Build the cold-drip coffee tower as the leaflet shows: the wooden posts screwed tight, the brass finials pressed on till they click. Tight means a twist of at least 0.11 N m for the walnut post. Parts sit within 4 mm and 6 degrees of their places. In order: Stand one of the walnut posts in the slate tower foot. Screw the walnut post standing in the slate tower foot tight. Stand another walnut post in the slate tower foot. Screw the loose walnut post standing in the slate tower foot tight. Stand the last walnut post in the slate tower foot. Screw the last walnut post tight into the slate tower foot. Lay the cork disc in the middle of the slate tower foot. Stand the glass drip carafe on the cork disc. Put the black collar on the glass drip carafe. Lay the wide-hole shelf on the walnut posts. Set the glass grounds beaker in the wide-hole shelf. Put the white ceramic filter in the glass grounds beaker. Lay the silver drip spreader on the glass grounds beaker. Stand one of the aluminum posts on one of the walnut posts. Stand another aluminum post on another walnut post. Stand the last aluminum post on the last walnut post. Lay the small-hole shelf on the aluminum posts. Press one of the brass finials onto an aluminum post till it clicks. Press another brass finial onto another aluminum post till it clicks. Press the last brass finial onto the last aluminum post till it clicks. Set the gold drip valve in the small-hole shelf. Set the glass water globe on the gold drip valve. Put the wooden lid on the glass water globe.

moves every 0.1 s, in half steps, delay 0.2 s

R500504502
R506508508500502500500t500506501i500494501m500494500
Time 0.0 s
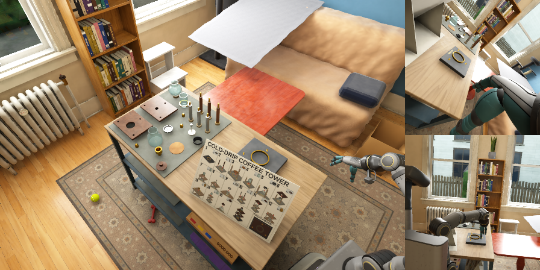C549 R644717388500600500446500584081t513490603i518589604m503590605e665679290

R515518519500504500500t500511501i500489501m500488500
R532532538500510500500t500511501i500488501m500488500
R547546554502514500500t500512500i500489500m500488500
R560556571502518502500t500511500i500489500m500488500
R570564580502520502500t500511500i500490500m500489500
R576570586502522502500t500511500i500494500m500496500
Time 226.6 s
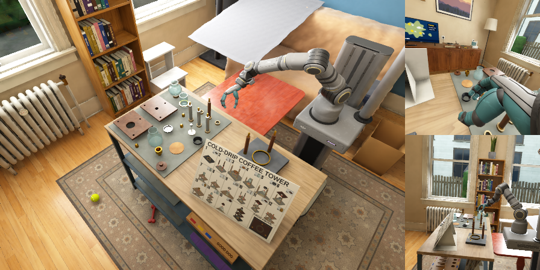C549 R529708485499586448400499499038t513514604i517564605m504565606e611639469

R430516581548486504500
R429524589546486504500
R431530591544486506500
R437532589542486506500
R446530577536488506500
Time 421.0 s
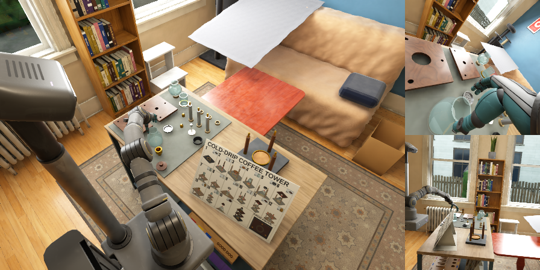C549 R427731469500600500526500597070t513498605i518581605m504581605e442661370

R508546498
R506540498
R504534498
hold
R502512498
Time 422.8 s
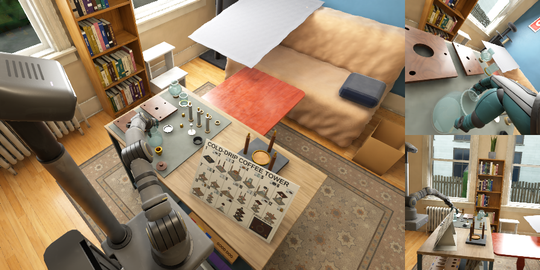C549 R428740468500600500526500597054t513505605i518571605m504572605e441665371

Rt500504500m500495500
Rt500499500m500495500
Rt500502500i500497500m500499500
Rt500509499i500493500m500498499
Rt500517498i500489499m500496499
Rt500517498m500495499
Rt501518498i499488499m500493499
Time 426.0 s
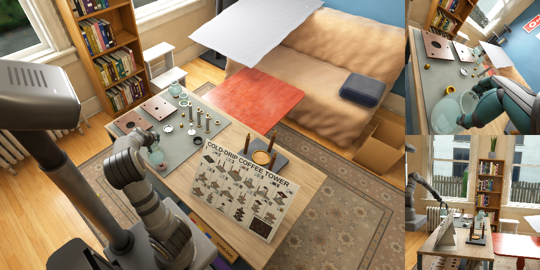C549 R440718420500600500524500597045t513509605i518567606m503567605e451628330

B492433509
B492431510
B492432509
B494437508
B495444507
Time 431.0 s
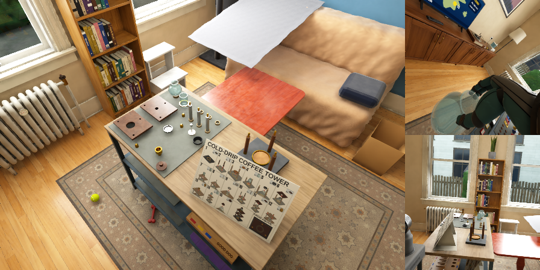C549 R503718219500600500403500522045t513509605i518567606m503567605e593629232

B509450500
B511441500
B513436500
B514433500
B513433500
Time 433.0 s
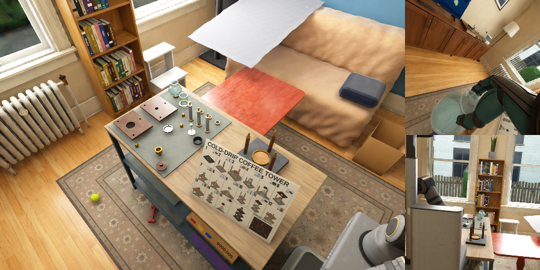C549 R539718273500600500403500523045t513509605i518567606m503567605e629628285

R495460596500528500500
R494450616500534500500
R494446626500538500500
R493444632500538500500
R491442632500538500500
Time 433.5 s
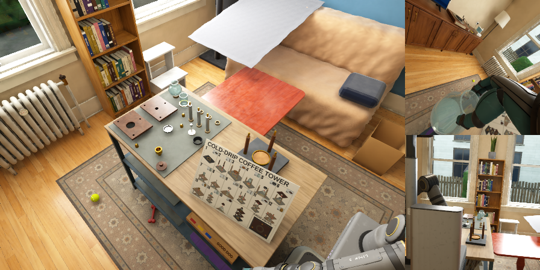C549 R538710291500600500409500540045t513509605i518567606m503567605e631625291

R491442634500538500500
R491442634500540500500
R493442634500540500500
R493442634500540500500
R493442634500540500500
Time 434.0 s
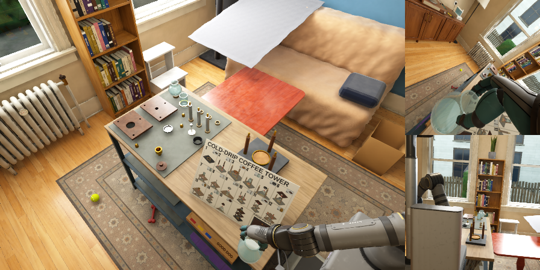C549 R536698317500600500423500563045t513509605i518567606m503567605e631623298

R493444632500538500500
R492448622500536500500
R494454608502532500500
R496466584502524500500
R497476558502516500500
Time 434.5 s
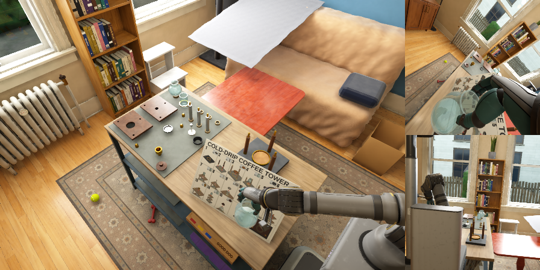C549 R534687341500600499441501581045t513509605i518567606m503567605e626625301

R500486534500510500500
hold
hold
hold
R500502502
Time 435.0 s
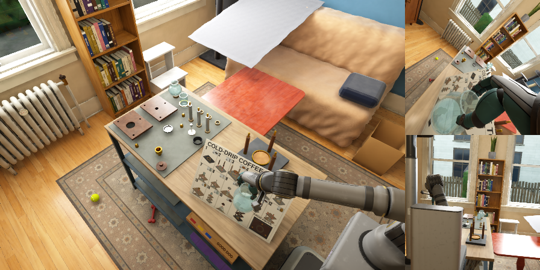C549 R534684349500600500448500585045t513509605i518567606m503567605e623626302

hold
hold
R502502502
R502506502
R504512502e503496510
R504520502e507494520
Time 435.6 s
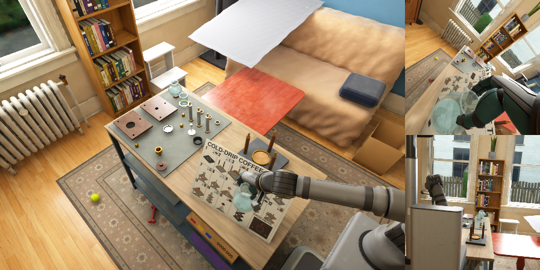C549 R534684349500600500448500585045t513509605i518567606m503567605e623626302

R506522504e510492533
R504520504e510492539
R504510502e512492541
R500500500t500518498i499488498m501494499e512494541
R500488500e512494539
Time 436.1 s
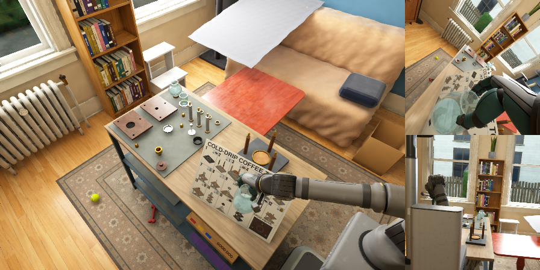C549 R534687349500600500448500585045t513509605i518567606m503567605e624625307

R498482500e510496535
R500478500e511496529
R500482500e507498520
R500486502
hold
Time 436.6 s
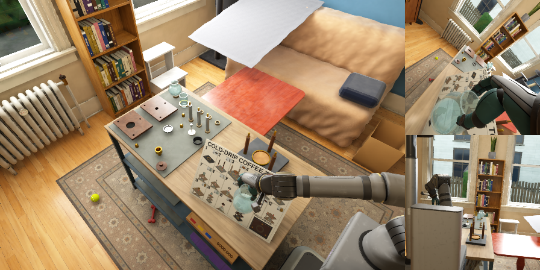C549 R534685349500600500448500585045t512509605i517567606m504567605e626624314

hold
hold
R507490516500502500500
R512478535500506500500
R523458563500512500500
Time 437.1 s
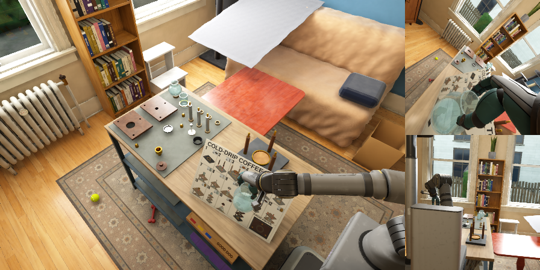C549 R534683349500600500448500585045t512509605i517567606m504567606e626624315

R532446586500516500500
R539438606500522500500
R542440620500524500500t502518498
R544452628500524500500
R545468634500524500500
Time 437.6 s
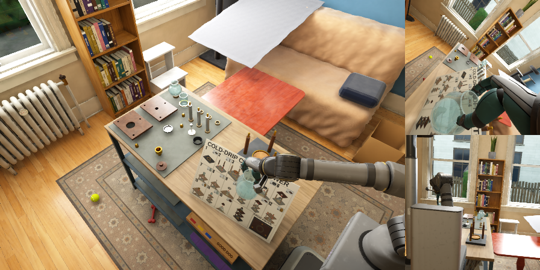C549 R539674363500600500456500590045t512509605i517567606m504567606e627624318

R545486638500522500500
R545502640502522500500
R545518638502522500500
R545534636502522500500
R545550630500524500500
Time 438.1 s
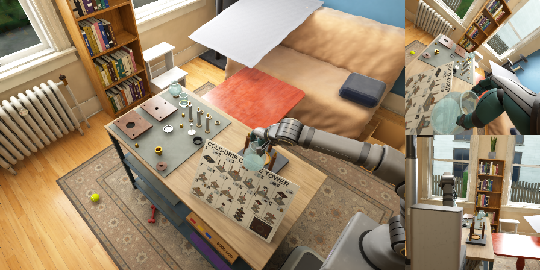C549 R547669389500600500471500596045t512509605i517567606m504566606e624627325

R546566622500528500500
R546582613502532500500
R547596601502536500500
R548608587502540500500
R548616577500542500500
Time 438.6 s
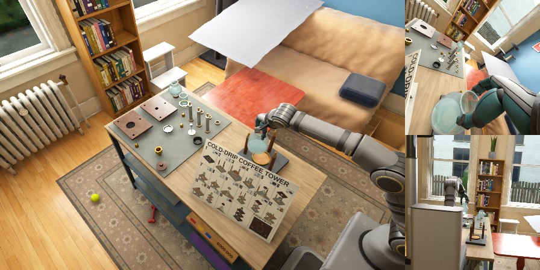C549 R556681414501600500489500599045t513509605i517567605m504566606e618634335

R547622564500544500500
R545628558500544500500
R545630554502546500500
R543630554502544500500
R540624548502540500500
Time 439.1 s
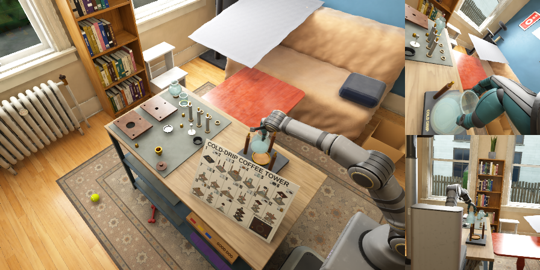C549 R565704428501600499518501598045t513509605i517567605m504566606e611645343

R532616538502532500500
R523594525502522500500
R513570513
R506540506
R502520502
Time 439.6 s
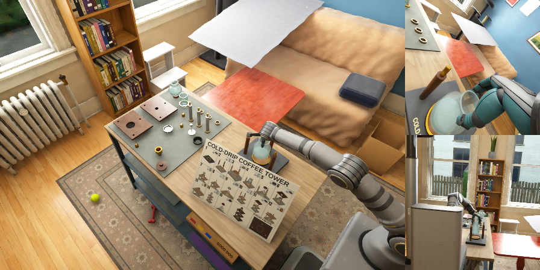C549 R571727436501600500541500591045t513509605i517567605m504566606e606659350

hold
hold
hold
hold
hold
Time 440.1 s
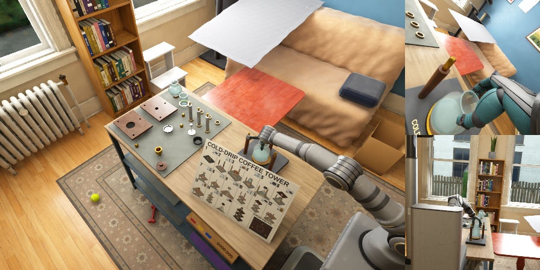C549 R571730437501600500542499591045t513509605i517567605m504566606e606660350

hold
Rt503518498i500488498m500494499
hold
hold
R502502498
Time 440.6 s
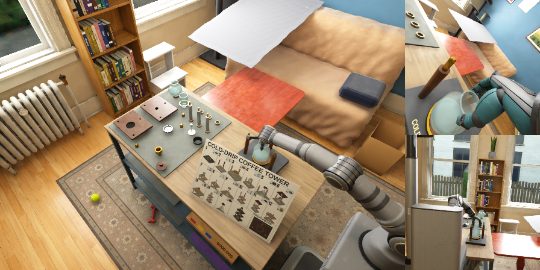C549 R571730437501600500542499591045t513508605i517566605m504566606e606660350

R506504496t500519498i500489498m500495499
R508506494
R510508495
R508510494502500500500
R506512496
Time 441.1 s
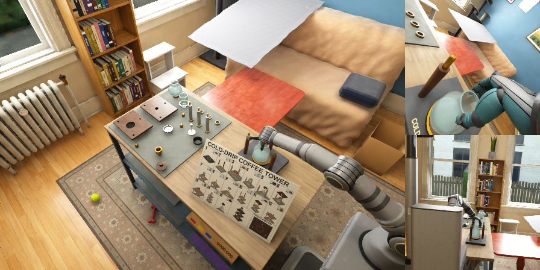C549 R572731436500600500542499591045t514509605i518567605m503566606e606659350

R502514498
R502514500
R500516500
R500514500
R500512500
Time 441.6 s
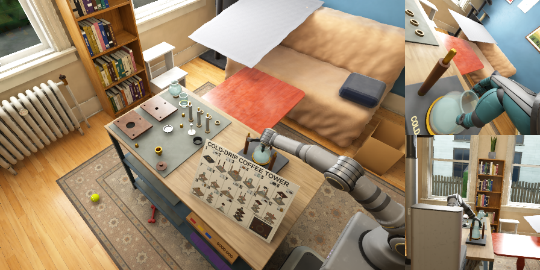C549 R573733436501600501542499591045t513509605i518567605m503566606e605660349

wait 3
R502506500t500509499i500494499m500497499
Rt500499500i500499500m500499500
Ri500501500m500501500
Rt500499500i500502500m500502500
Rt500498500i500502500m500503500
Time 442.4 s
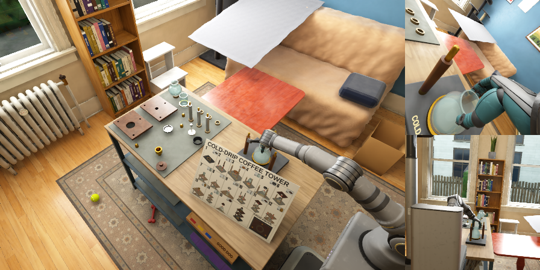C549 R573735436500600501542499591047t514507605i518568605m503567606e605660349

Rt500498500i500503500m500503500
Rt500492500i500508500m500509500
Rt499490500i500512500m500512500
Rt499492500
Rt499497500
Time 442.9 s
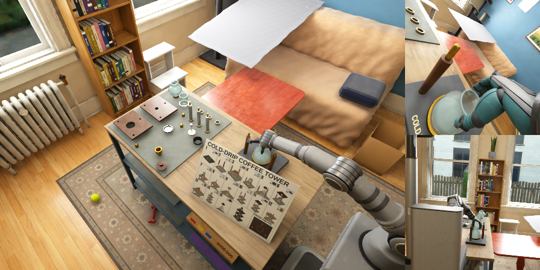C549 R573735436501600501542499591064t513500605i518577605m503576606e605660349

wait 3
R500500500
hold
hold
R500492500
R502476500
R500456500
R498438496500498500500
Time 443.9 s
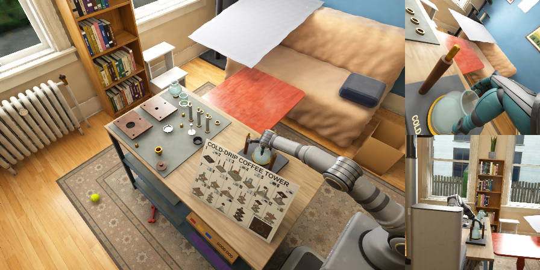C549 R573734436501600501542499591072t512497605i518582605m503581606e605660349

R489424487500494500500
R475412473500488500500
R464402456500484500500
R455396446498480500500
R453392440498478500500
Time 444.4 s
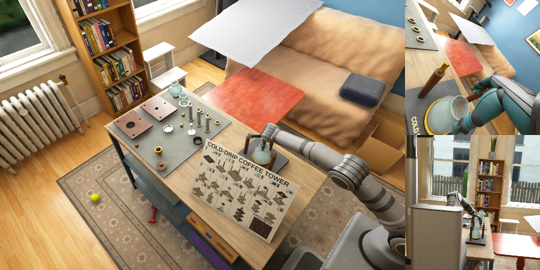C549 R571721433500600502538498592072t512497605i518582605m503581606e607651345

R451392435498476500500
R453390436500474500500
R453390436500474500500
R457394440500476500500
R463404446500480500500
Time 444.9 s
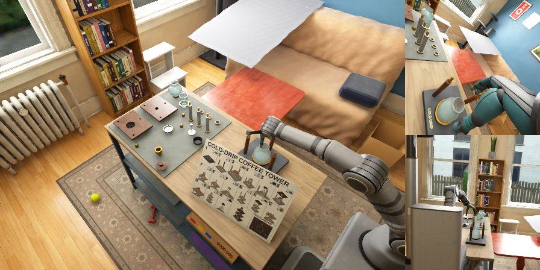C549 R561699421500600501523499597072t512497605i518582605m503581606e611640336

R470424458498484500500
R478444469498488500500
R487466481498492500500
hold
R498496498500498500500
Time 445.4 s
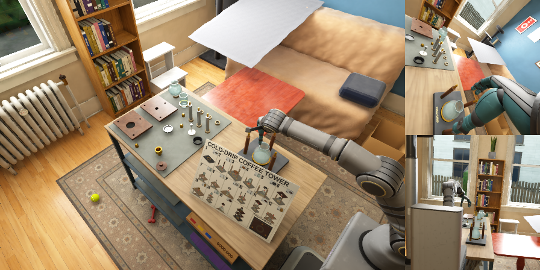C549 R554682412500600501511499599072t512497605i518582605m503581606e613636333

R500502500
hold
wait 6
B500503500
B501512499
B503525497
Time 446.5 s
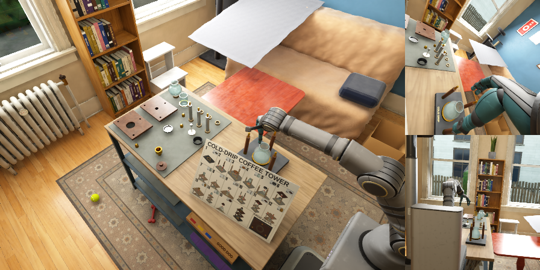C549 R554680411500600501509499600072t512497605i518582605m503581606e613636332

B504538496
R496504496 B505549495
B506558495
B507565494
B508568493
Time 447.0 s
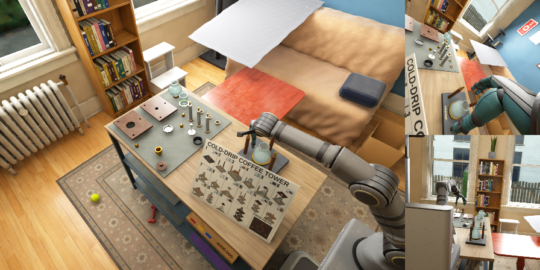C549 R542680402500600501511499599072t512497605i518582605m503581606e598636320

B508568493
B507565494
B506559494
B505550495
B504539496
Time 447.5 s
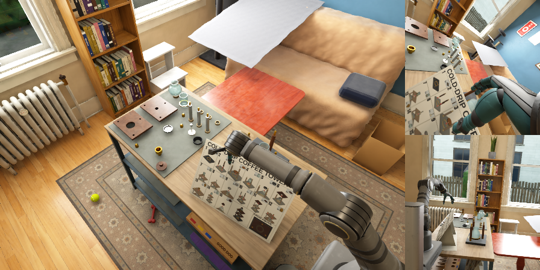C549 R518681383500600501513499599072t512497605i518582605m503581606e573636301

B503526498
B502513498
B500505496
B499505491
B498509483
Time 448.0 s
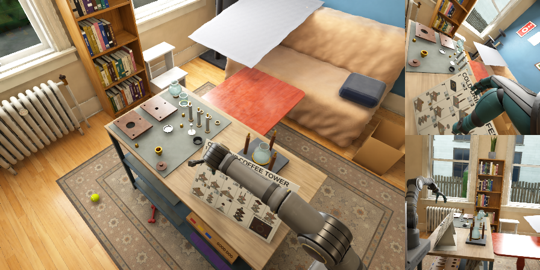C549 R508681375500600501514499599072t512497605i518582605m503581606e564636295

B498514475
B497518467
B497522459
B496526452
B496531445
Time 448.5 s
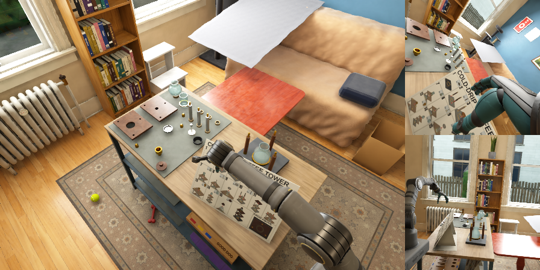C549 R514681379500600501522499598072t512497605i518582605m503581606e563636293

B496534439
B496537433
B495540428
B495543424
B495545420
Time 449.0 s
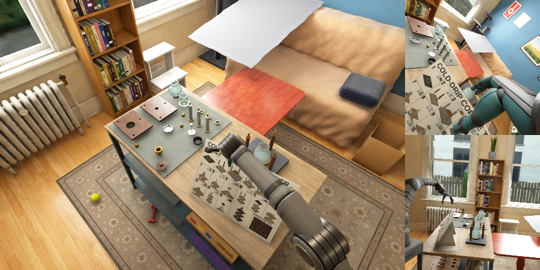C549 R529681384500600501541499591072t512497605i518582605m503581606e559636290

B495547416
B495549413
B495550411
B496550409
B496550408
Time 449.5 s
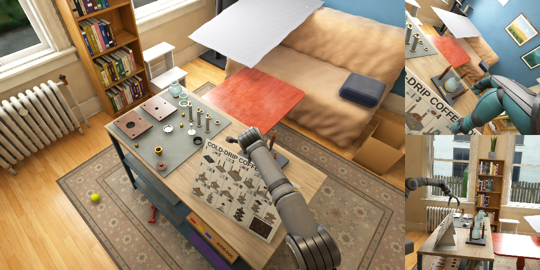C549 R551680386500600501566499575072t512497605i518582605m503581606e553636288

B495551409
B495551410
B495550411
B495548413
B495546416
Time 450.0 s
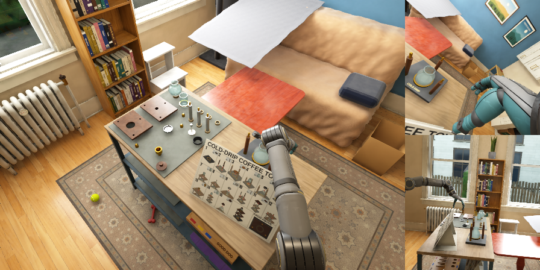C549 R573680380501600501586498551072t512497605i518582605m503581606e547636287

B496544420
B496542424
B495540429
B495537434
B496533440
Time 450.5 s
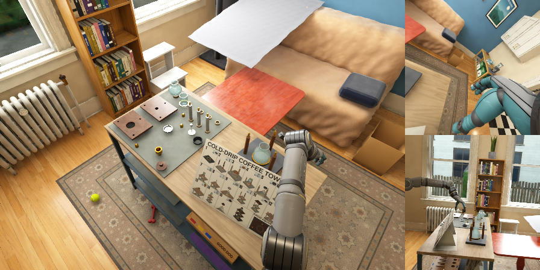C549 R594680370501600500597499525072t512497605i518582605m503581606e542637289

B496529447
B496526454
B497522461
B498518468
B499513476
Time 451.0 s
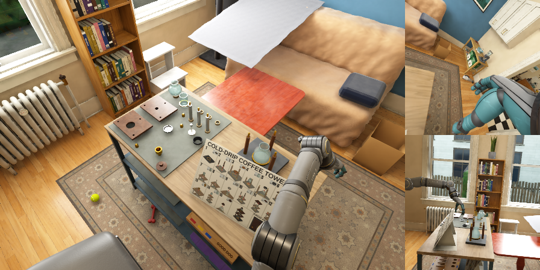C549 R605681360501600500600499506072t512497605i518582605m503581606e539638290

B500509484
B500505492
R505502512 B500506497
B501515498
B503528496
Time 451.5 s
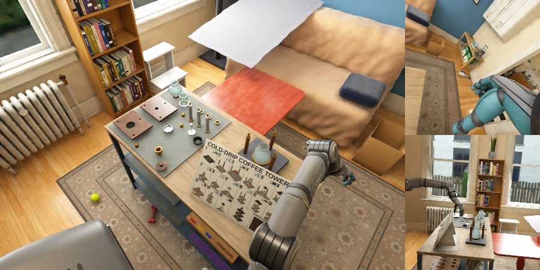C549 R608681356501600500600499500072t512497605i518582605m503581606e538639293

R503500512 B504542494
B505553492
R506498508 B506561491
B507566491
B507567490
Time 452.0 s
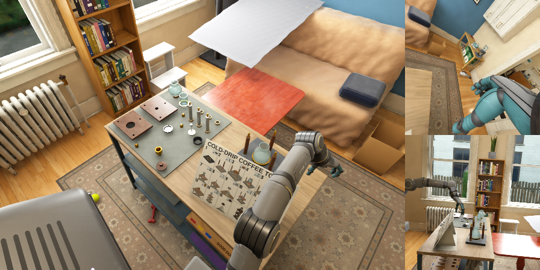C549 R598681367501600500600499498072t512497605i518582605m503581606e525640308

B507564490
B506558491
B505550493
B504539495
B503525497
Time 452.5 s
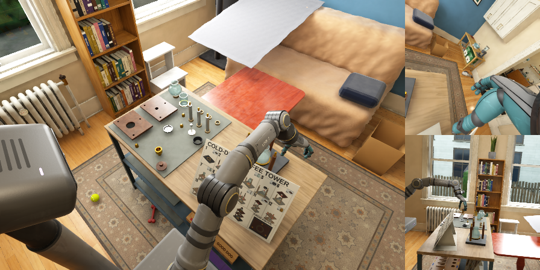C549 R580681388501600500600499495072t512497605i518582605m503581606e506640330

R510500503500500500500 B502512499
B504512499
B509523498
B515538497
B519545497
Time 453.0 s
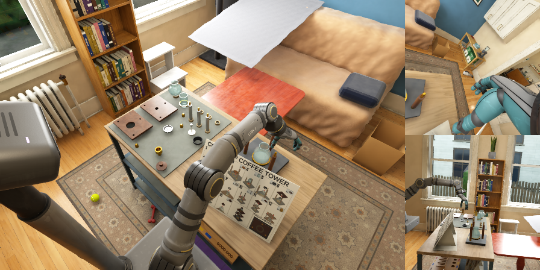C549 R575680394501600500600499494072t512497605i518582605m503581606e500640338

B520542497
R498498494 B515530497
R495496486
R495496482
R499500488
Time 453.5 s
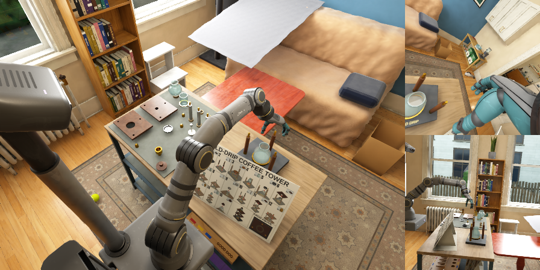C549 R568681415501600499600499493072t512497605i518582605m503581606e490636352

hold
hold
hold
hold
hold
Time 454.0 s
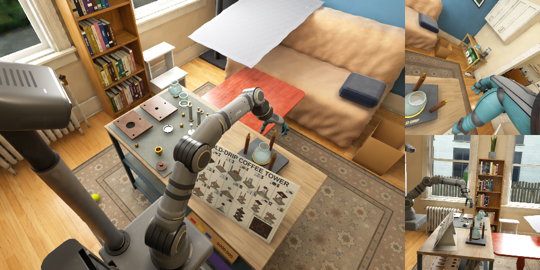C549 R567680412501600500600499493072t512497605i518582605m503581606e490636351

hold
R488514507500496500500
R473526519500490500500
R450546536500482500500
R432562547500474500500
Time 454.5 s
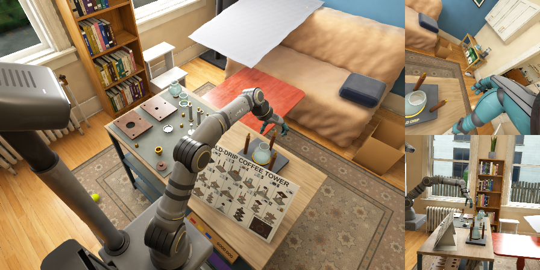C549 R566681413501600500600499493072t512497605i518582605m503581606e489636351

R417576558500470500500
R409582563500466500500
R405586565500464502500
R402586567500464502500
R403586565500464502500
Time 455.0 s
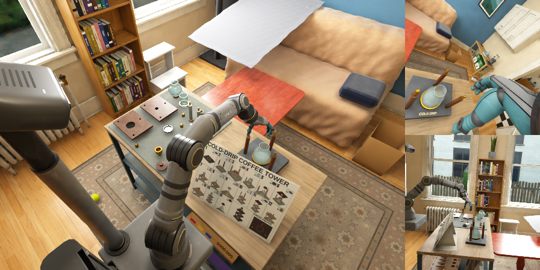C549 R552694423501600500599499512072t512497605i518582605m503581606e483635352

R402588567500464502500
R405588565502464500500
R405588565502464500500
R404586567502464500500
R404586567500464502500
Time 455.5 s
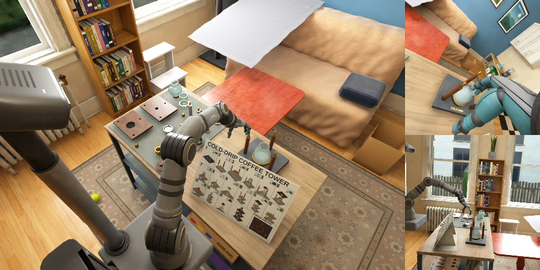C549 R533711436501600500593499536072t512497605i518582605m503581606e478638358

R404586567500466502500
R405586565500466502500
R403586565500464500500
R405586565502464500500
R404586567502464500500
